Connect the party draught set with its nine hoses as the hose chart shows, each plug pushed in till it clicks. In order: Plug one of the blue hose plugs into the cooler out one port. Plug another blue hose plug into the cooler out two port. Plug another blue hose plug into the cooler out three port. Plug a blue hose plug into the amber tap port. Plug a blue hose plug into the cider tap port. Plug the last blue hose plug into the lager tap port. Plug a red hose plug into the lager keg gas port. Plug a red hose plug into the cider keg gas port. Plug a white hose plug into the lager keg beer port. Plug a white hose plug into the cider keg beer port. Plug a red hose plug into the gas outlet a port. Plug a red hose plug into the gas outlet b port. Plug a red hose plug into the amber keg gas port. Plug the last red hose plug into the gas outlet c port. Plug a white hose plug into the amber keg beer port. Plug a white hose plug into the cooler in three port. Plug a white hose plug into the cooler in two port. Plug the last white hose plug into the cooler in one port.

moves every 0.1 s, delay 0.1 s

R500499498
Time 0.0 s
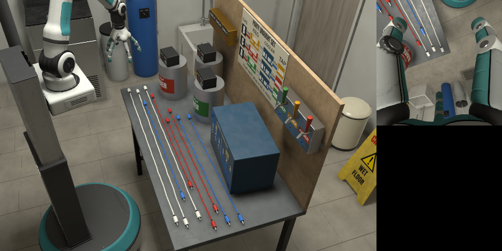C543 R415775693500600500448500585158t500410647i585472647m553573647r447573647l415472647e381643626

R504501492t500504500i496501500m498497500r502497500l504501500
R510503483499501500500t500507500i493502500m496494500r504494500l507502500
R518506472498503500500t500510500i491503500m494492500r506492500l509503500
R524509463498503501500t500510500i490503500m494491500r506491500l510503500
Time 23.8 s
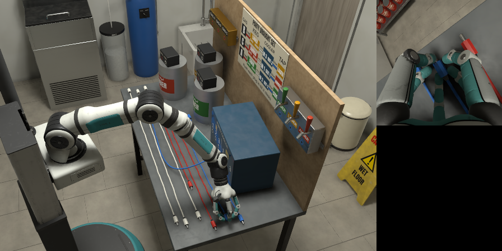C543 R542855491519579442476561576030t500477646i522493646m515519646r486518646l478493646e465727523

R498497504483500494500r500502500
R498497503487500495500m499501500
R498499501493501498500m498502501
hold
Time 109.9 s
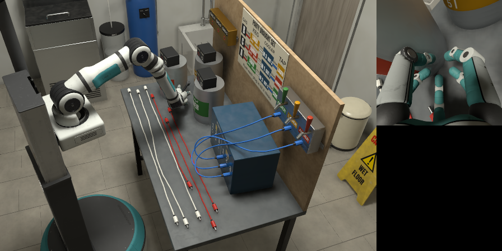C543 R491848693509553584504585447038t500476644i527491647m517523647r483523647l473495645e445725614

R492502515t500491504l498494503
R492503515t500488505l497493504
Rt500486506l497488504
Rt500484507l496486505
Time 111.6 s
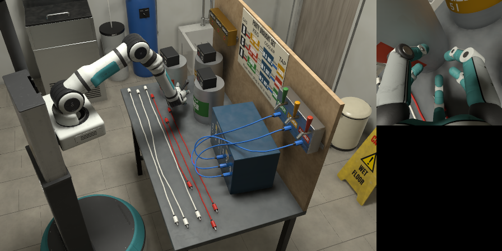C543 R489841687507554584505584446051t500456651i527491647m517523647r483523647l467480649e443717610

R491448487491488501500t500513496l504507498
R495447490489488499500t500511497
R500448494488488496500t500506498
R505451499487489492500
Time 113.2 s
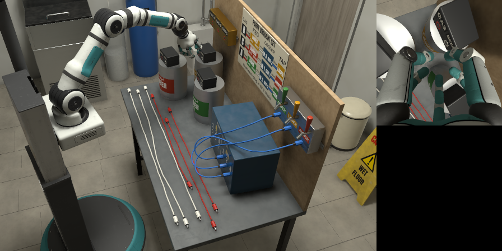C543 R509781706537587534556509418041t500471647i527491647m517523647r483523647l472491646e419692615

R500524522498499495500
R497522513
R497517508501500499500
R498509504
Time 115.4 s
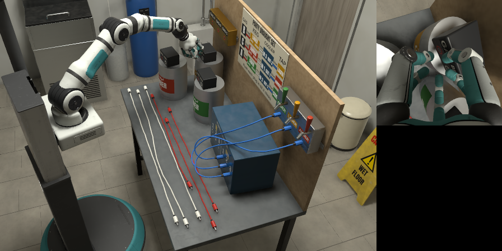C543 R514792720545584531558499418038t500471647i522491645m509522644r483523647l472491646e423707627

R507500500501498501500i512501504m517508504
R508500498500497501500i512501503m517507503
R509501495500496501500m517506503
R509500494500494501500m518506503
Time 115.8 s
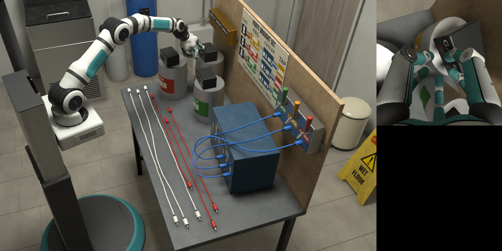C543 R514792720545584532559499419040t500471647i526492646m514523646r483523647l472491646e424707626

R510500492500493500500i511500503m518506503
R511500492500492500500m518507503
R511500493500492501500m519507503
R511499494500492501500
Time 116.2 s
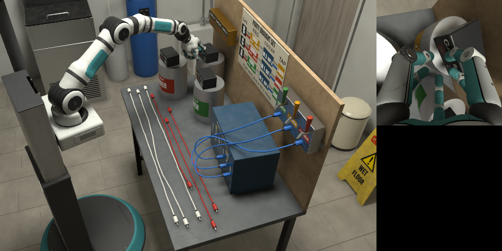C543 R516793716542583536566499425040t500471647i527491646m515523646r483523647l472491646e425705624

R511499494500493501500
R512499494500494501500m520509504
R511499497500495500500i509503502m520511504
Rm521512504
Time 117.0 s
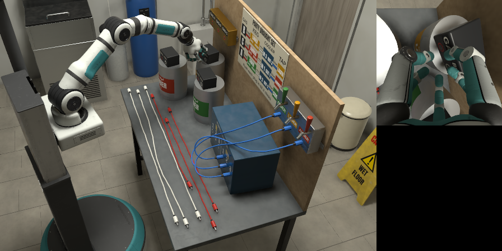C543 R517793712538584540573499432038t500471647i528489647m515519646r483523647l472491646e426704621

Ri509505502m524516504
Ri510505502m524517504
Ri510505502
R506499502m525516504
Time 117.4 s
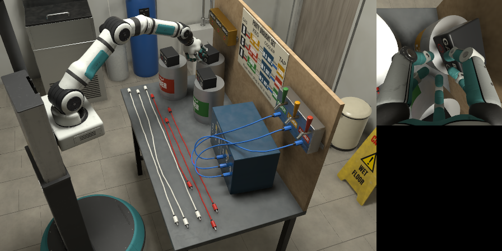C543 R517793712538584540573499432040t500471647i526490647m515521646r483523647l472491646e426704621

R503500500i511505502m525516503
R499501497m524515503
R497501496i509502502
R495500501499501500500m518511502
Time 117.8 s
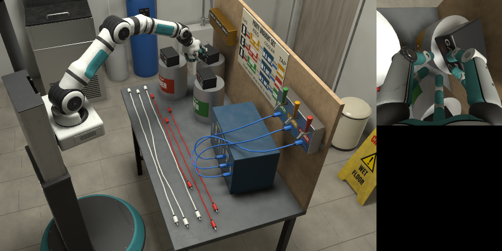C543 R516793711538584540573499432045t500471647i530495647m521526648r483523647l472491646e425702620

R494498508498504499500i505501501m515509502
R493497513498505498500i503500500m512507502
R492497515497505497500i501499500m510502502
R497498512498504498500i500498500m508499501
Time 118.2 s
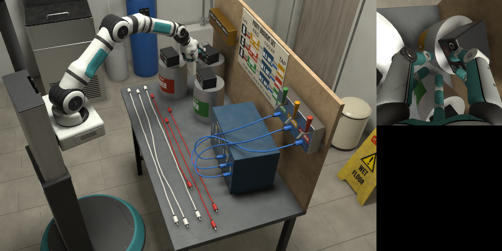C543 R513794713541584536569497428050t500471647i534497648m526533649r483523647l472491646e423701622

R503498508i500497500m506497501
R508498504i500497501m505495500
R510498503i501496501m505494500
R510499503i502495502m506495500
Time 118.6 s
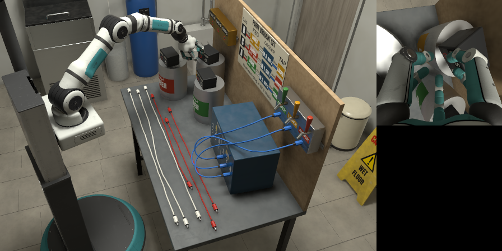C543 R512793716544584532566494425047t500471647i528495646m521530649r483523647l472491646e423704625

R510499502i505496503m507496501
R509500501500498500500i508497503m509497501
R508501500500497500500i510498504
R508501498499496500500i512499504
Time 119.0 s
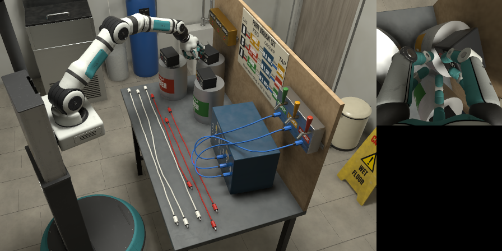C543 R514792717544584533567495426040t500471647i521489645m515522646r483523647l472491646e424705625

R508501495499495500500i513499504m513502502
R508501493500494500500i513500504m513504503
R508500491500493501500i512501504m513506504
R509499490500493501500i511503503m512509504
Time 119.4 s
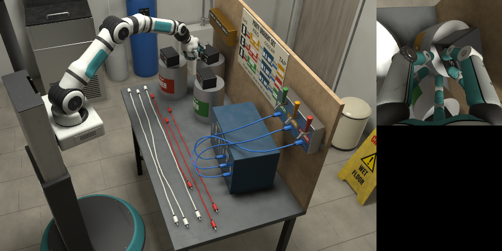C543 R515793715542583536572494431038t500471647i525485646m516517645r483523647l472491646e424704623

R509499490500493501500i509505502m513511504
R508500491500493501500i508506502m513513505
R509500491500494500500i507507501m511516505
R509499491500494500500i506508501m510518506
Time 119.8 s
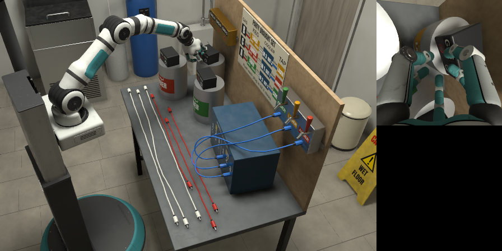C543 R517793711537584540579494439038t500471647i530486648m519514644r483523647l472491646e426702620

R508500491500494501500i505508500m510520506
R507500494500496501500i504507500m510520506
Ri503505500m512519505
Ri502503500m511520505
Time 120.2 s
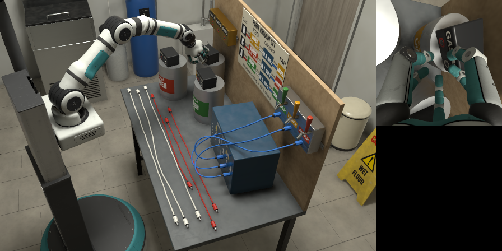C543 R518793708534584543584494445039t500471647i532493648m518517645r483523647l472491646e427701618

Ri501502500m511520505
R505500499m511521505
Ri500501500m510521505
Ri500501500m511521505
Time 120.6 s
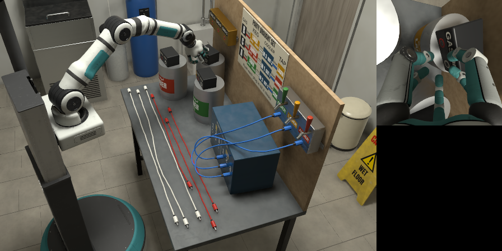C543 R518792708534584543584493446040t500471647i531494647m517521646r483523647l472491646e427701618

Ri499500500
hold
Ri498499500
Ri497497499
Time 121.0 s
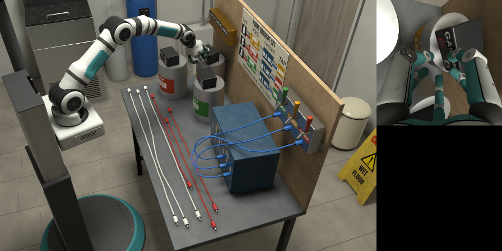C543 R518792708534584543583494445042t500471647i530495647m516525647r483523647l472491646e427701617

Rm513516503
Ri498497500
Rm513515503
Ri500499500m513514503
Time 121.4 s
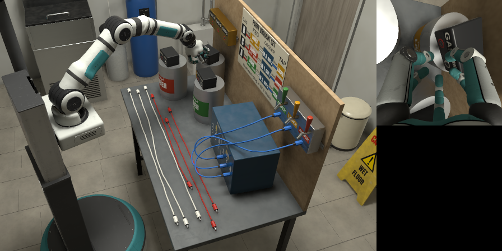C543 R518793708535584543583494445043t500471647i528492646m516526647r483523647l472491646e427701617

hold
Rm513513503
Rm513512503
hold
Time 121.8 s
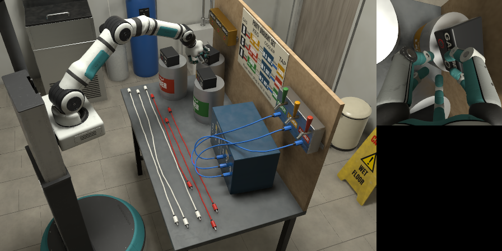C543 R519793708534584543583494445043t500471647i527491646m516526647r483523647l472491646e427701618

Rm513511503
Rm513510503
Rm513509503
hold
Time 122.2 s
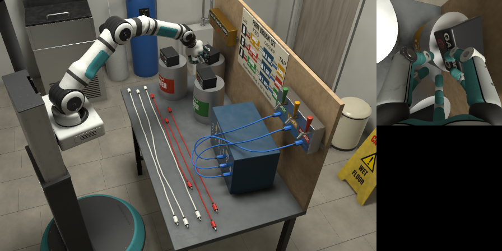C543 R519793708534584543583494445043t500471647i527491646m517526647r483523647l472491646e428701617

Rm513508503
Rm513507503
hold
Rm513506503
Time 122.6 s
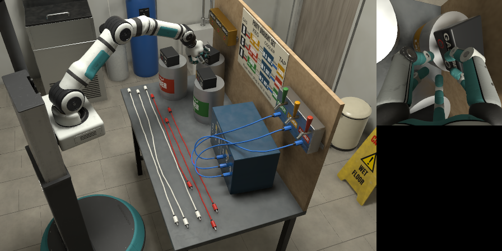C543 R519793708534584543583494445043t500471647i527491646m517526647r483523647l472491646e428702617

hold
Rm512505503
Rm512504503
hold
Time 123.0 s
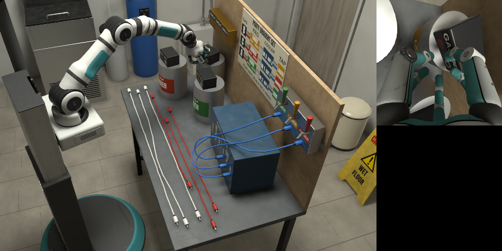C543 R519793707534584543583494445043t500471647i527491646m518526648r483523647l472491646e428702617

Rm512503502
Rm512503502
Rm512502502
Rm511502502
Rm511501502
hold
Rm511500502
hold
Rm510500501
hold
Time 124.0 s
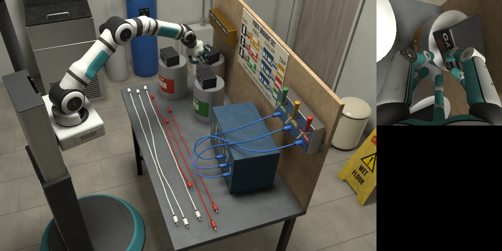C543 R519793707534584543583494445042t500471647i527491646m518524647r483523647l472491646e428702617

hold
hold
hold
Rm509501501
Rm508501501
hold
hold
Rm507502501
hold
hold
hold
Rm506502501
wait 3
Rm505502501
hold
Rm505501501
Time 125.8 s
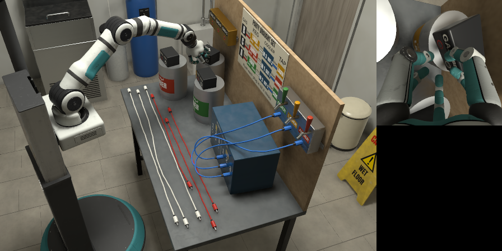C543 R519793708534584543583494445042t500471647i527491646m518524646r483523647l472491646e428702618

hold
hold
Rm505501502
Rm504501502
hold
Rm504501501
hold
hold
hold
Rm504501500
hold
Rm503501500
hold
hold
hold
hold
hold
hold
Rm502500501
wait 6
Rm501501500
hold
hold
hold
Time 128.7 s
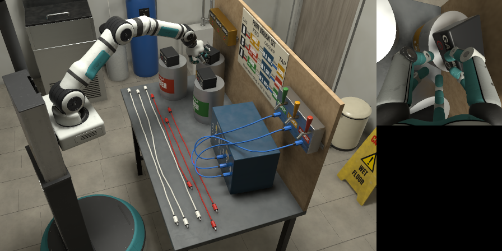C543 R519793708534584543584494445042t500471647i527491646m518523647r483523647l472491646e428702618

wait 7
Rm500501501
hold
hold
hold
Rm501500500
hold
hold
hold
Rm501500500
hold
hold
hold
hold
Rm501500499
hold
R499499498
R496499496
R493499493m500501501
R492496491m499500501
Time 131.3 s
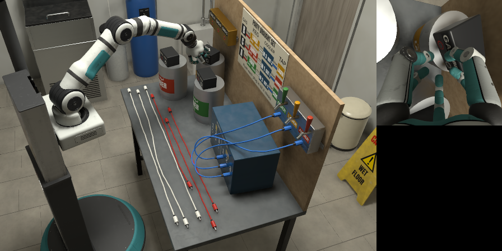C543 R519793708534584543584494446042t500471647i527491646m518523646r483523647l472491646e427701617

R492493490
R491487490
R489480490499499500500
R481474488496497497500
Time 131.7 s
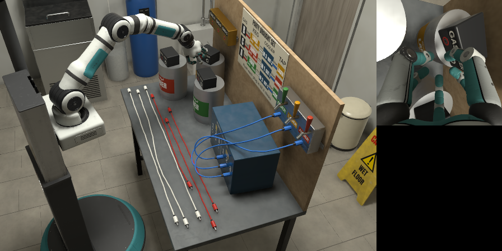C543 R515790704534584543584494445042t500471647i527491646m517523647r483523647l472491646e425696615

R471473486493495493500
R460476485490492491500
R453483486487490490500
R450491488486489490500
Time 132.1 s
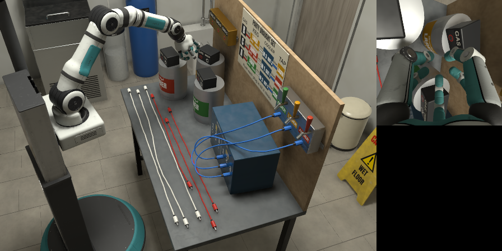C543 R503780699538584538587482453042t500471647i527491646m517523647r483523647l472491646e414684609

R451496490487488490500
R453499490488486489500
R455501491489486489500
R455503493490485490500
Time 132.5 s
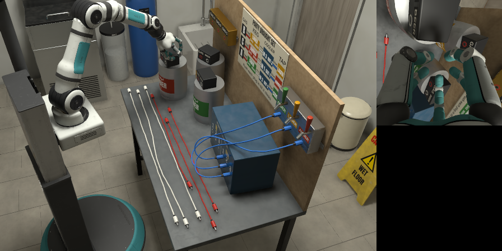C543 R482778694546584529588460476042t500471647i527491646m517523647r483523647l472491646e400675604

R456505495490484490500
R457509498491484491500
R460514503492484491500
R469523511492484492500
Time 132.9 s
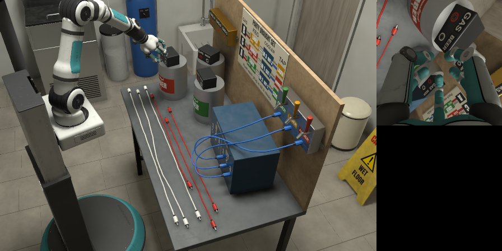C543 R463780693552580529583445503042t500471647i527491646m517523647r483523647l472491646e391671601

R481529517493486493500
R496527520495490495500
R507521519497494496500
R513512513499497497500
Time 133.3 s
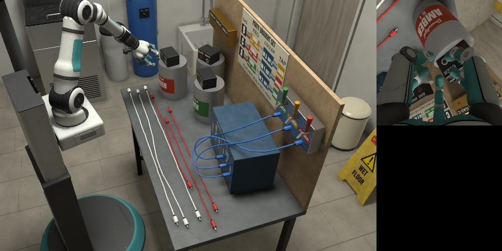C543 R454791700555578531574438526042t500471647i527491646m517523647r483523647l472491646e391675610

R514504508
R509500503
hold
hold
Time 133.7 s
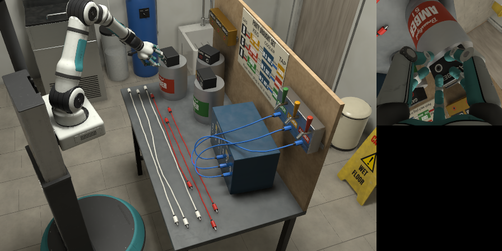C543 R460795705556577532572436528042t500471647i527491646m517523647r483523647l472491646e394679615

hold
hold
R503498500
R506498502
R508499503
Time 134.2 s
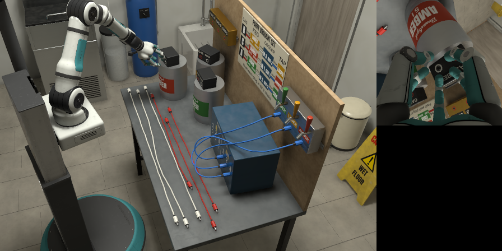C543 R460795705556577532572436528042t500471647i527491646m517523647r483523647l472491646e394679615

R507499503
R507498504
R509498505500499500500m501503501r500504501
R510498506m502506501
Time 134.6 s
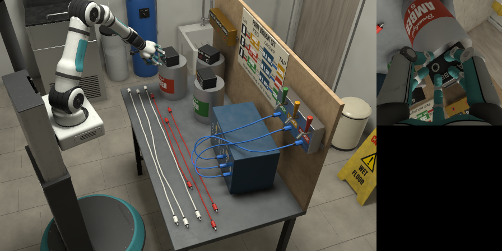C543 R463795707556576532572436528037t500471647i527491646m516519645r482518645l472491646e395681616

R511497506m502508502r500508502
R509498506500500501500m503510503r500509503
R506500506500502501500m503511503r500511503
R503501507500503501500m504512504r501512503
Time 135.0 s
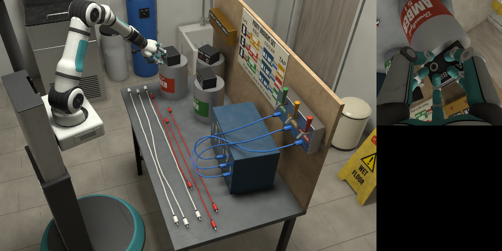C543 R465793708557576532571435528035t500471647i527491646m515517644r481516645l472491646e396681617

R501501508500504501500m505513504r502512502
R500501509500505501500m507514505r503512502
R500500510499506501500m509514505r504512502
R501500511499507501500m511514505r505512502
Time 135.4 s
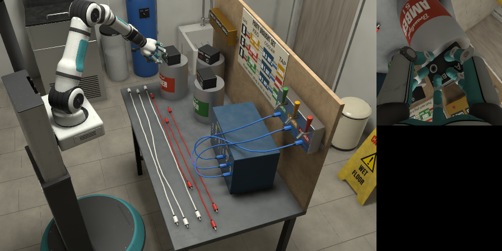C543 R464794711559576528573435522037t500471647i527491646m512519644r480521646l472491646e396683620

R500500510500507501500m511514505r505512502
R500501509500506500500m512515505
R502500508500505500500m511514505
R503500506m511514505
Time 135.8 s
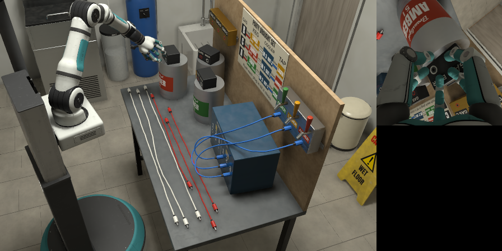C543 R462794714561576522575436515040t500471647i527491646m515522645r484524646l472491646e395686624

Rm510515505
Rm510515505r500508503
hold
Rm509516505r499508503
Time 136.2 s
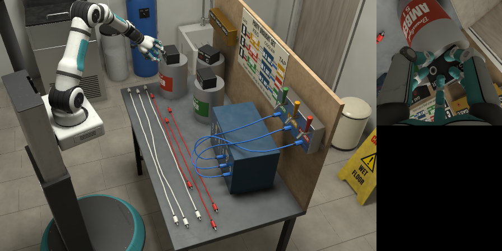C543 R461794715561576520576436513041t500471647i527491646m517522646r485525646l472491646e394687625

R506500500500496501500r499507502
R507501499500493501500r498507502
R507501501500496500500m508516505r498507502
R505501504500501500500r497507502
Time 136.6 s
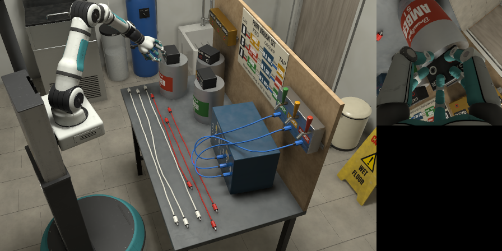C543 R461794715560576523575436517042t500471647i527491646m518523647r486524646l472491646e395686624

R504501508500504501500m507516504r496508503
R504501509500505501500m507516504
R505501509500506500500
R505501508500506500500r497507502
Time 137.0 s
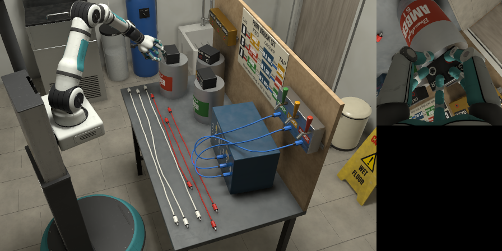C543 R461794717561576521575436513042t500471647i527491646m517523647r483524647l472491646e395688626

R505501508499506501500r498506502
R505501508499506501500
R505501509500505501500
R505501509500505501500r500504501
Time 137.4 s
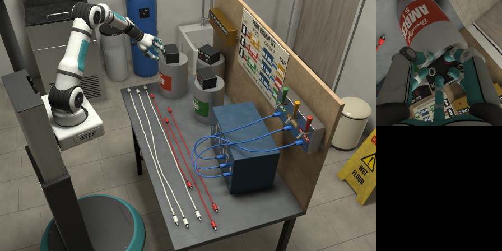C543 R461794720563576514576436507044t500471647i527491646m516524647r481526648l472491646e394691630

R505501508500506501500r501504501
R506501507500506500500r501504501
R506501506500505500500
R506501504500505501500
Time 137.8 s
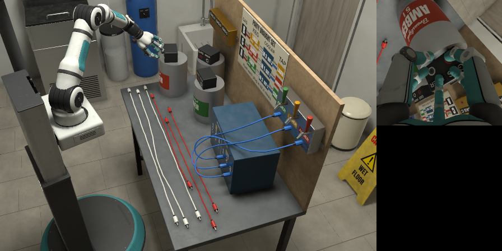C543 R460794724564576509577436500041t500471647i527491646m519522647r484522647l472491646e394695634

R507501502500504501500m505517504
R507501501500503501500r497507502
Rm504518504
R507501498m503518504r497508502
